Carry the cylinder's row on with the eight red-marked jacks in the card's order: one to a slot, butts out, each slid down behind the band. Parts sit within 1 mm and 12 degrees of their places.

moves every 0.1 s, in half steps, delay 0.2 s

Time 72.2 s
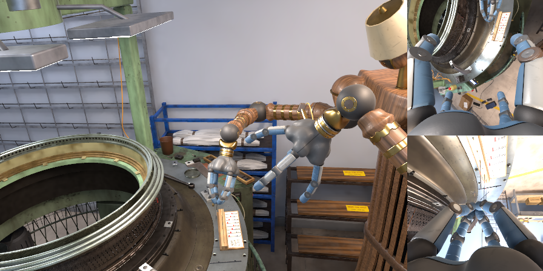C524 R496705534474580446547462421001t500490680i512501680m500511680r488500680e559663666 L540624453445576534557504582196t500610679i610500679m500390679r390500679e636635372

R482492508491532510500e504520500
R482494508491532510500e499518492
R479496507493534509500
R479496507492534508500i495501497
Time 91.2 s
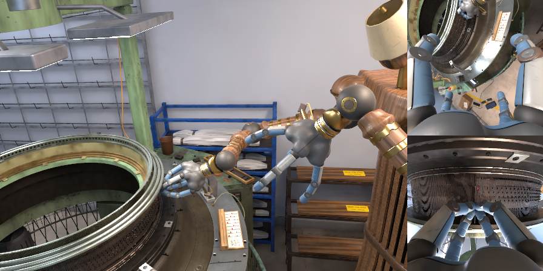C524 R442693539409541499473436428004t500489679i512500679m500512679r488499680e546679636 L540624453445576534557504582196t500610679i610500679m500390679r390500679e636635372

R498496501509502501500t500503498
R499496503503500501500
R499494503498498501500t500503498
R500494504494498500500
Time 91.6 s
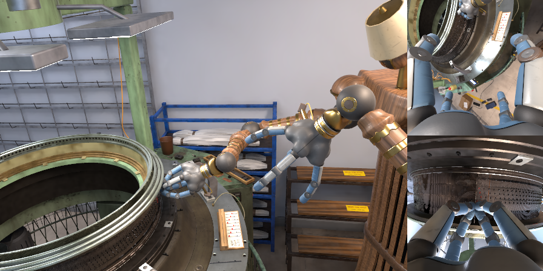C524 R442693539408540502472440425004t500488678i512500679m500512679r489499679e545678634 L540624453445576534557504582196t500610679i610500679m500390679r390500679e636635372

R500494504491498499500
Rt500502498r503505498
hold
R499496503
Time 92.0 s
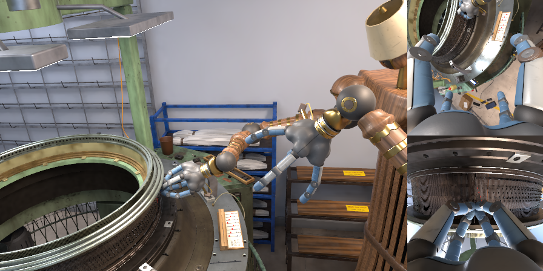C524 R442693539408540499473436428004t500488678i512500679m500511679r489499679e546679636 L540624453445576534557504582196t500610679i610500679m500390679r390500679e636635372

hold
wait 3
R495498504499498503500
R491502504497498508500
R486506503497498508500
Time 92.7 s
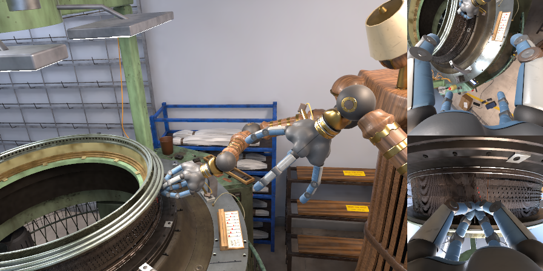C524 R442693539408539499473436428004t500487678i512500679m500511679r489499679e546680636 L540624453445576534557504582196t500610679i610500679m500390679r390500679e636635372

R484510502499500507500
R488508503500500506500
R493506503m498495497r503505498
R497504503t500498500i500501499m498499498r500505499
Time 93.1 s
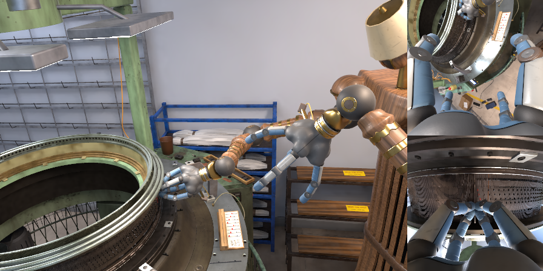C524 R439695539406533498478433429004t500488677i511500679m500511679r488500679e547683636 L540624453445576534557504582196t500610679i610500679m500390679r390500679e636635372

Rt500492501i507501500m498505499r493505500
Rt500488501i512501501m498510500r489504501
Rt500491501m498510500r488504501
Rm499509501r490503501
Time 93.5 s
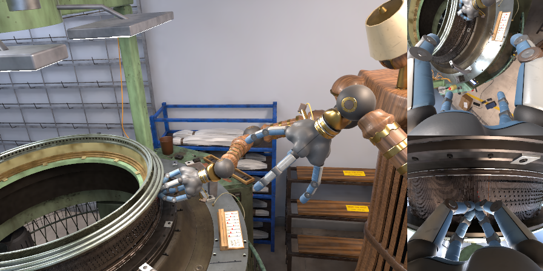C524 R438696539405532498479433429010t500484678i514500678m499513678r486500678e548684636 L540624453445576534557504582196t500610679i610500679m500390679r390500679e637635372

R500492504t500500501i502500500m499508502r492502501
R500490504t500501500m499507502r493502502
R503490503t500502500i499500499m499506502r494502502
R515492505500500496500m498505503r495502503e496488500
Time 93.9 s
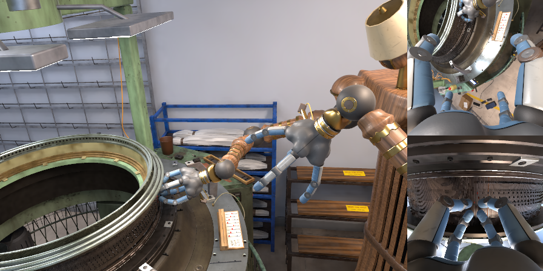C524 R439697539405532498479433429022t500477679i522501679m501519677r481499677e548685636 L540624453445576534557504582196t500610679i610500679m500390679r390500679e636635372

R524492505i499500500
R517496504500500496500t500501500r499501502
Rm500498500r502500500
R503500503m500496499r504500499
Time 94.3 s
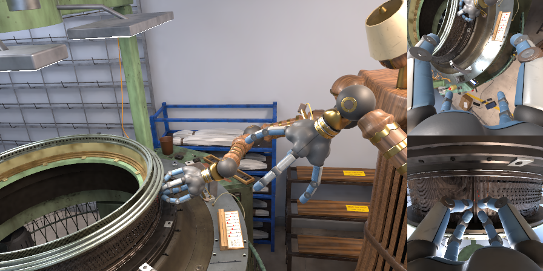C524 R442696539406533498478433429026t500479679i521501679m499524680r476501680e548684637 L540624453445576534557504582196t500610679i610500679m500390679r390500679e636635372

R503498503i499499500m501496499r504499499
Rt500501500m501497499
hold
hold
R504496505
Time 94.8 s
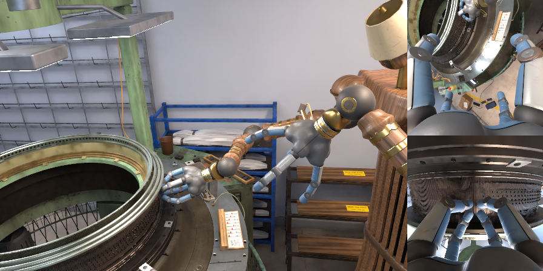C524 R442696539406534498478434429020t500480679i520500679m500520679r480500679e548684637 L540625453445576534557504582196t500610679i610500679m500390679r390500679e636635372

hold
hold
hold
R528500504
R551498503499498498500
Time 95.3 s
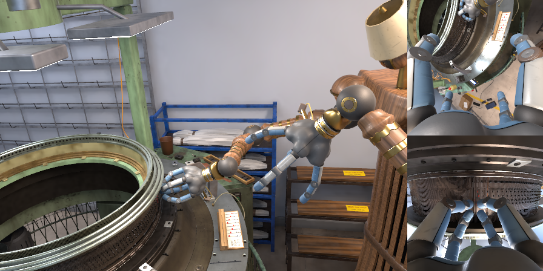C524 R442696539406534498478434429020t500480679i520500679m500520679r480500679e548684637 L540625453445576534557504582196t500610679i610500679m500390679r390500679e637635372

R552496500503488492500e508492525
R541494500508478484500e503466533
R535496501513474479500
R534496499512472478500
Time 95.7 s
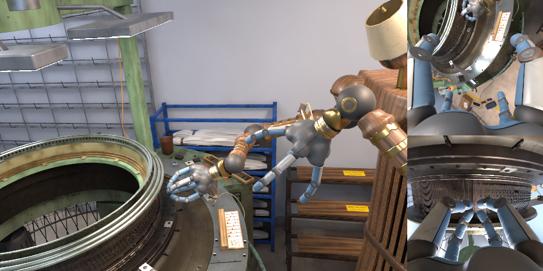C524 R451696539408538493479436426020t500480679i520500679m500520679r480500679e550684641 L540624453445576534557504582196t500610679i610500679m500390679r390500679e637635372

R533496497512472478500
R535496496513472479500
R534496494513470479500
R535498496514470481500e500448522
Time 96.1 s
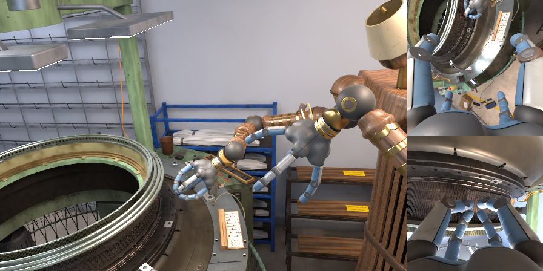C524 R458696538418553480486447416020t500480679i520500679m500520679r480500679e551675649 L540625453445576534557504582196t500610679i610500679m500390679r390500679e636636372

R535498496514470481500
R535500496514470481500
R535502496513470484500
R534502494513470484500
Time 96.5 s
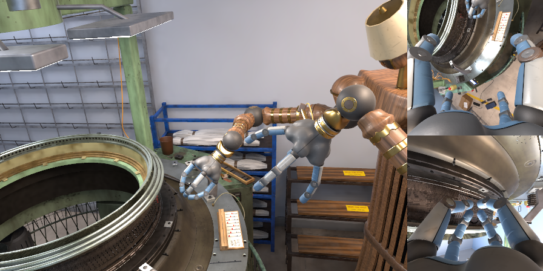C524 R467697536432567470499458409020t500480679i520500679m500520679r480500679e551664654 L540624453445576534557504582196t500610679i610500679m500390679r390500679e636636372

R534504494513468484500
R536504494512468486500
R538504493511468489500
R538506493511466489500e497480497
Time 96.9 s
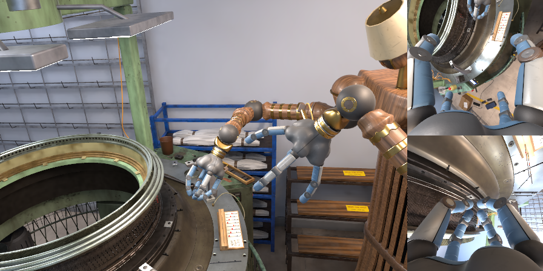C524 R475698534448577463517466407020t500480679i520500679m500520679r480500679e551657656 L540625453445576534557504582196t500610679i610500679m500390679r390500679e636635372

R536508494510466487500
R536510494508466488500
R537514491506466489500
R537514491504466490500
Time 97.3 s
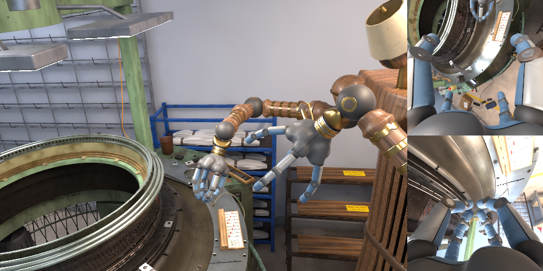C524 R483700532465584458537471412020t500480678i520500679m500520679r480500679e551653657 L540624453445576534557505582196t500610679i610500679m500390679r390500679e636635372

R538514493504466490500
R536514494502466490500e491508484
R536516492502466488500
R534516493502470488500
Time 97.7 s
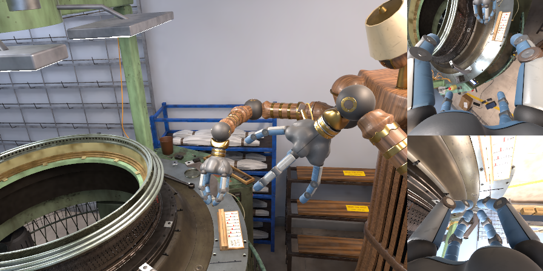C524 R492704530483587454557471423020t500480678i520500679m500520679r480500679e550655655 L540625453445576534557504582196t500610679i610500679m500390679r390500679e636635372

R527514493501476491500
R522510495500482494500
R513504499500490496500
R505500502
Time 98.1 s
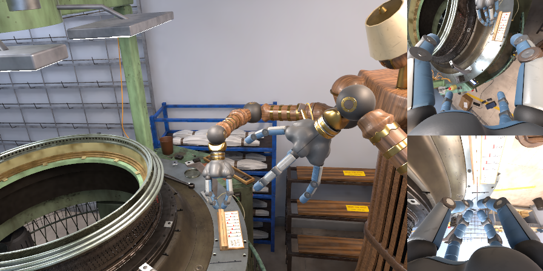C524 R498708527499588453570467436020t500480678i520500679m500520679r480500679e549658652 L540624453445576534557504582196t500610679i610500679m500390679r390500679e636635372

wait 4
R501500502
hold
hold
hold
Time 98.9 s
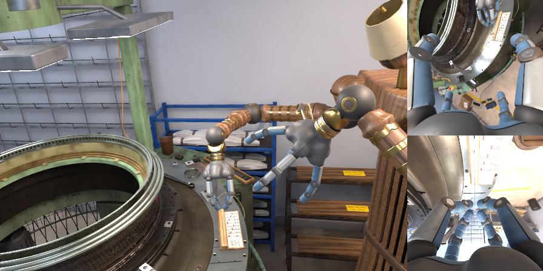C524 R499708527502588453571466438020t500480678i520500679m500520679r480500679e549659651 L540624453445576534557504582196t500610679i610500679m500390679r390500679e636635372

R504512488
R502526473
R502542462e487520469
R502554462e486520467
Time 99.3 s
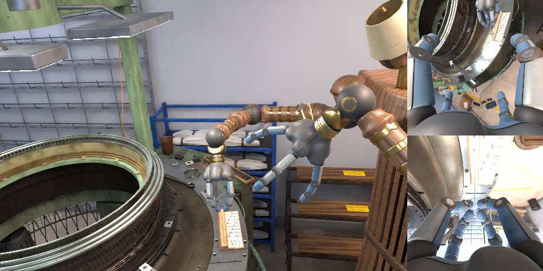C524 R499710525502588453571466438020t500480678i520500679m500520679r480500679e548660650 L540624453445576534557505582196t500610679i610500679m500390679r390500679e636635372

R505554474
R504544488t500502501i497500500m500496500r504500500
R504530498t500504501i495500500m500494500r506500500
R503518503t500505500i495500500
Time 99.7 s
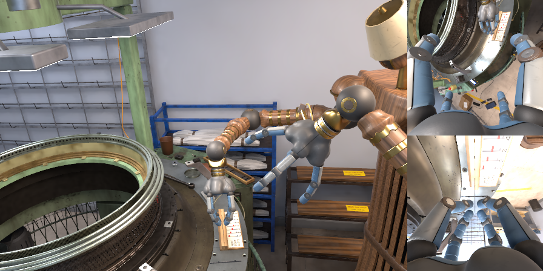C524 R499722518502588453571466438020t500481679i520500679m500520679r480500679e546664644 L540625452445576534557504582196t500610679i610500679m500390679r390500679e636636372

Rt500506499i494500499m500494499r507500499
R503500501t500506499i494500499m500494499r507500499
Rt500505500i495500500m500494500
Rt500505500i495500500m499499499r501500499
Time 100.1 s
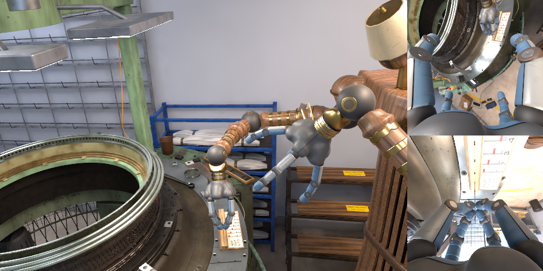C524 R499725518502588453571466438008t500486679i514500679m500514679r487500679e546667644 L540624453445576534557505582196t500610679i610500679m500390679r390500679e636635372

Rt500506500i494500500m499500499r500500499
Rt500505499m499497498r503500498
Rt500504497i493500496m500491497r509500497
Ri494499495r509499496
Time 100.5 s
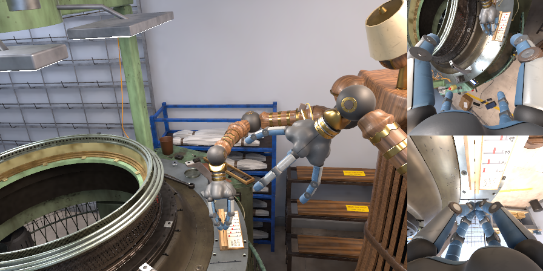C524 R499725517502588453571466438005t500490681i512501681m500514680r487501680e546667644 L540625453445576534557504582196t500610679i610500679m500390679r390500679e636635372

Rm500491496
R503498503
hold
R502498504
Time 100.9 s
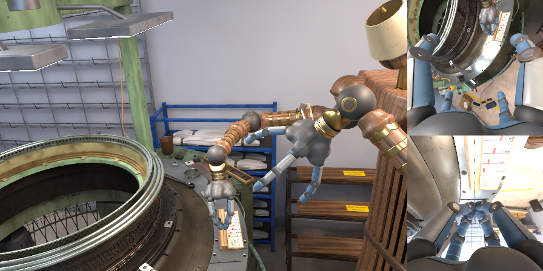C524 R499725518502588453571466438003t500489680i512500680m501511680r488500680e546667644 L540624453445576534557504582196t500610679i610500679m500390679r390500679e636635372

hold
hold
R503488503r507501497
R503478503
R503464501r506501497
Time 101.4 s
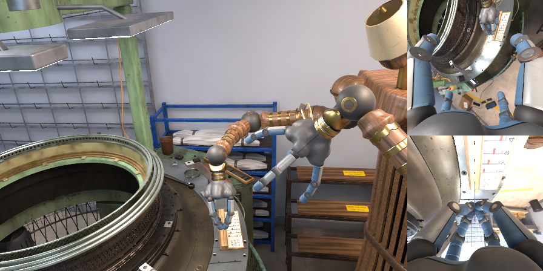C524 R499725518502588453571466438003t500489680i512500679m501511680r488499680e546667644 L540625453445576534557504582196t500610679i610500679m500390679r390500679e636635372

R503454501t500504497r506501496e493474494
R503452503m499494496e494472496
R502456504498502501500i495500497e494476496
R502464504494510502500e505492511
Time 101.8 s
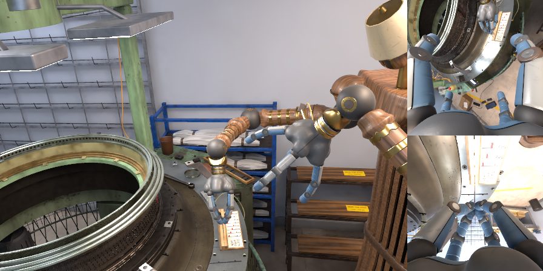C524 R500717518502588453571466438003t500489679i512500679m501511680r488500680e546664644 L540624453445576534557504582196t500610679i610500679m500390679r390500679e637635372

R503472507492522506500i495500497e513500525
R503476512488530507500t500503498e520506537
R500478515486532508500e520506537
R492478518487534510500r506502497
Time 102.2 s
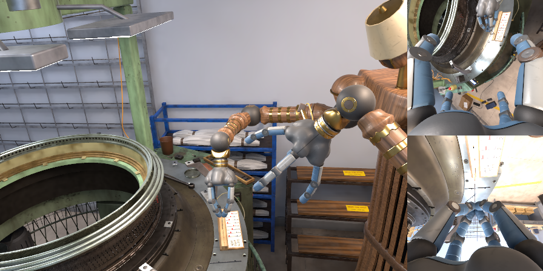C524 R499710518493586450564465432003t500489679i512500679m501511679r488500679e547660647 L540625452445576534557504582196t500610679i610500679m500390679r390500679e637635372

R489480522487534510500
R488482522487532510500
R484486524487534510500
R482488525489534511500
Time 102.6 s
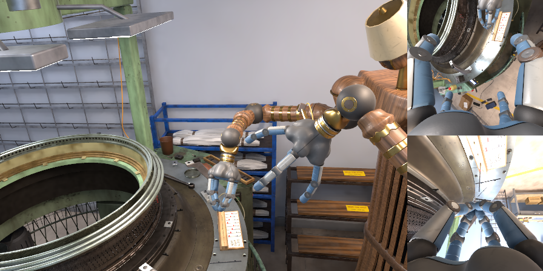C524 R496705522474580446548462421003t500488679i512499679m501511679r488500679e552661656 L540624453445576534557504582196t500610679i610500679m500390679r390500679e636636372

R481488527489534511500
R478490531491536510500m498494497
R476494531491536510500
R477494529491536510500
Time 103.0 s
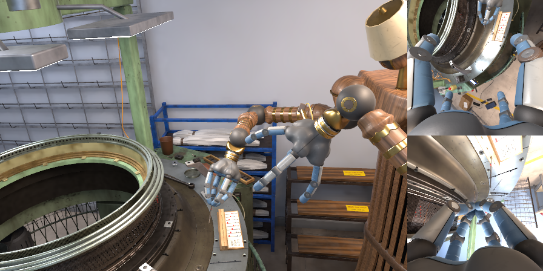C524 R491702527454572449529457414003t500488679i512499679m501511679r488500679e556666661 L540624453445576534557504582196t500610679i610500679m500390679r390500679e636636372

R477496527492536508500e501526491
R477498527494536507500e496522484
R478500524494536507500e493526479
R479500522494536507500
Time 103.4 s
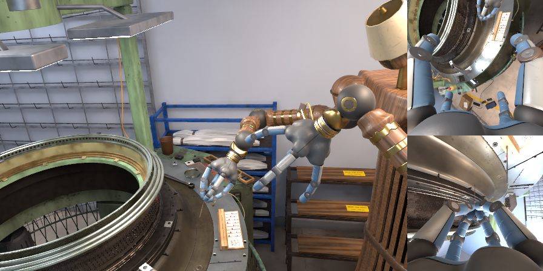C524 R484701534437566459507453412003t500488679i512500679m500511679r488500679e558672662 L540624453445576534557505582196t500610679i610500679m500390679r390500679e636636372

R481500521494538507500
R483502518493538505500i496501497r505502497
R486502512495536504500
R489502511495536504500e476512453
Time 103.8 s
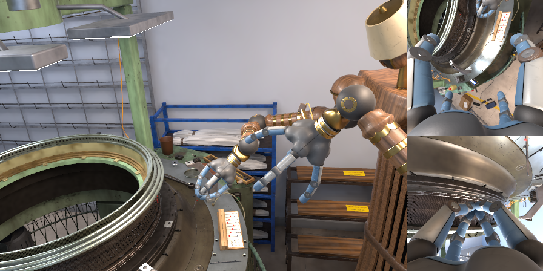C524 R479701539425561475485448416003t500488679i512500679m500511679r488500679e556678657 L540624453445576534557505582196t500610679i610500679m500390679r390500679e636635372

R494504507494534502500
R498504501496528502500
R500502500496520502500
R503500501498512501500
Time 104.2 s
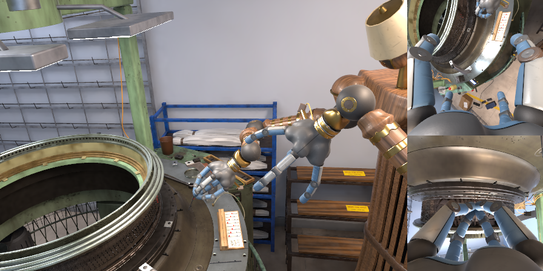C524 R476702542420559493465444425003t500489679i512500678m500511679r488500679e552682648 L540625453445576534557504582196t500610679i610500679m500390679r390500679e636635372

hold
hold
hold
hold
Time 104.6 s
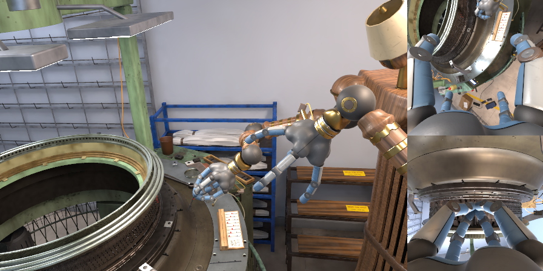C524 R476702541419559498460443428003t500489679i512500678m500511679r488500679e550683643 L540625453445576534557504582196t500610679i610500679m500390679r390500679e636635372

R479488502
R455476501
R435468501e484470487
R423466502501500502500e481464486
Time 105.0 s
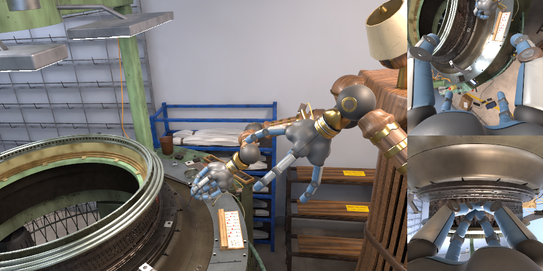C524 R472701541419559498460443428003t500489679i512500678m500511679r488500679e550682643 L540624453445576534557505582196t500610679i610500679m500390679r390500679e636635372

R420468501e482474477
R429476501e485480478
R446484501499498503500e489484483
R460488503
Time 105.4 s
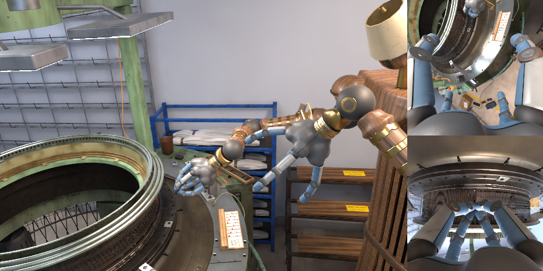C524 R455694541419559499460443428003t500489679i512500678m500511679r488500679e546676639 L540625453445576534557504582196t500610679i610500679m500390679r390500679e636635372

R476494504497498503500
R484500502495498504500
R489500505493498505500
R493498503492496508500
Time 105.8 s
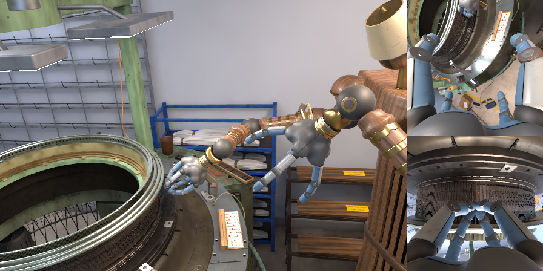C524 R447693540418558497462442428003t500489679i512500678m500511679r488500679e545673637 L540624453445576534557504582196t500610679i610500679m500390679r390500679e637635372

R497498503498498510500
R497498503505502511500
R496498502507504512500
R498498501505504513500m499493497
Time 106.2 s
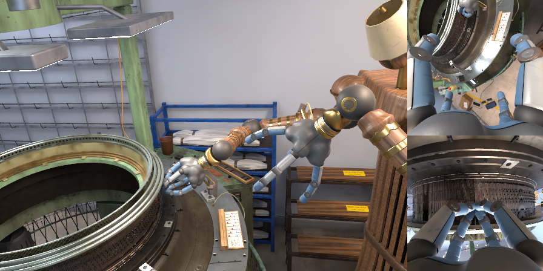C524 R444693541415553495466438429003t500489679i512500678m500511679r488500679e546676638 L540624453445576534557504582196t500610679i610500679m500390679r390500679e637635372

R498498501505502511500
R498498501505502511500
R497500503500500511500
R495500504495498509500e505508507
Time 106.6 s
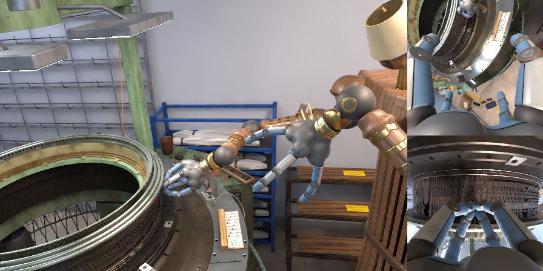C524 R443692540411545499470439427003t500489679i512500679m500511680r488499679e546677637 L540625452445576534557504582196t500610679i610500679m500390679r390500679e636635372

hold
R500498504
hold
hold
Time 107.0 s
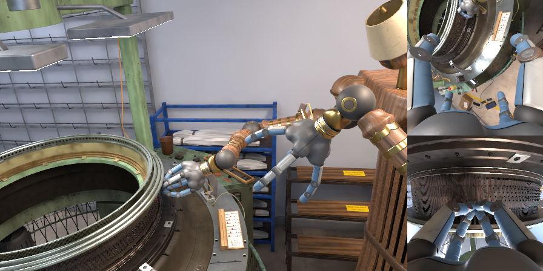C524 R442693540409541498473436428003t500489679i512500679m501511680r488499679e546678638 L540624453445576534557504582196t500610679i610500679m500390679r390500679e636635372

R493502503498500505500t500502498
R486506503498498510500
R486508503500498511500m499494497
R488510503499500509500
R490512502r504504498
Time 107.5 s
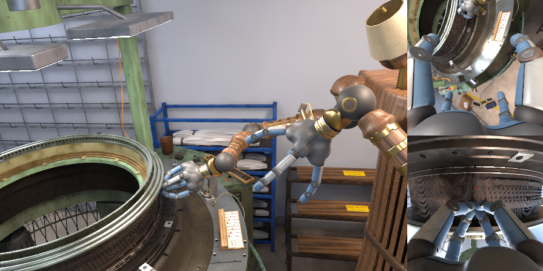C524 R440694540407536497476434429003t500488678i512499678m501511680r489499679e547680638 L540624453445576534557504582196t500610679i610500679m500390679r390500679e636635372

R493512503501500502500
R499506503t500499499i499501498m498498497r501503498
R503502503t500494500i505501500m498505499r495503499
Rt500490501i509501501m499509500r491503500
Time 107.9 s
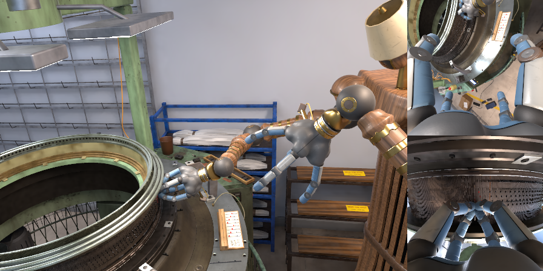C524 R438696540406533497479433429003t500488678i512499678m500511680r488500679e548683637 L540625453445576534557504582196t500610679i610500679m500390679r390500679e636635372

Rt500492501m499509500r491502500
Rr492501501
Ri502500500m500505500r493500501
R502494504t500501500r495500502
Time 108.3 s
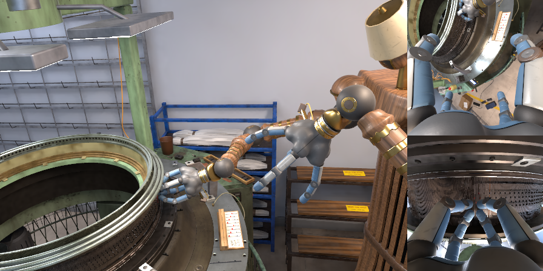C524 R438697540406533497479433429019t500479679i520500679m500518678r482501678e548684637 L540625453445576534557504582196t500610679i610500679m500390679r390500679e636635372

R504494505m499504501
R515494505499500498500
R526496505498500496500i499500500m498503502
R520498502m499501501r501501500
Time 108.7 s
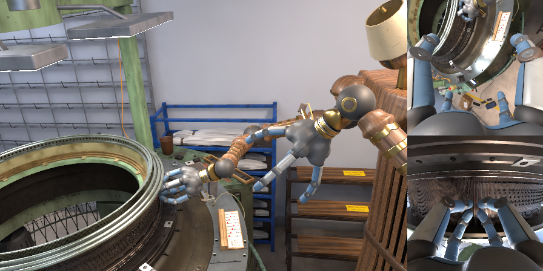C524 R439697540406533497479433429021t500479679i521500679m501520678r478499679e548684637 L540624453445576534557504582196t500610679i610500679m500390679r390500679e636635372

Rt500501500m500498500r503500500
hold
hold
hold
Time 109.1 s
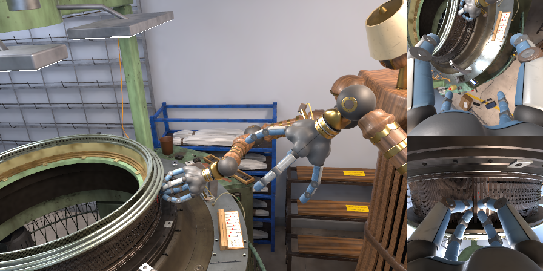C524 R442697540406534497478433429022t500480679i520500679m499521679r479500679e549685638 L540624453445576534557504582196t500610679i610500679m500390679r390500679e637635372

hold
R528498504e502498506
R552498505501498497500e507500517
R552496505505488491500e509490527
